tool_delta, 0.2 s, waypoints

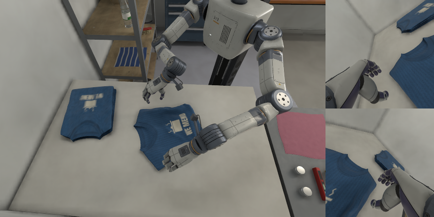R -60 706 512, -8 100 -2, -95 -8 -30, 57, tips 15 11 125, 21 83 125, 4 83 125, -12 83 121, -28 85 109. L 39 705 195, -8 100 -2, 95 8 30, 57, tips 15 -11 124, 21 -83 125, 4 -83 125, -12 -83 121, -28 -85 109. Base. Camera 1641, -2 84 54, 100 2 0

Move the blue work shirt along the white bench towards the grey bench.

R498505504501500500501t500500500i500501500m500500500l500500500 L503495503499500500499t500500500i500500500l500500500 B530473493
